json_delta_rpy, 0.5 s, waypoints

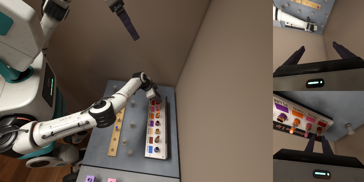R 712 -39 89, 57 -6 -82, 12 99 0, 29. L 533 39 549, 50 0 -87, 0 100 0, 128. Base. Camera 383 -514 858, 21 58 -79, 96 -28 5

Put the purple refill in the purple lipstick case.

{"right": {"position": {"x": -34.7, "y": 19.2, "z": 78.0}, "rotation": {"roll": 0.4, "pitch": 3.1, "yaw": -4.7}}, "left": {"position": {"x": -0.3, "y": 0.1, "z": 0.2}}}
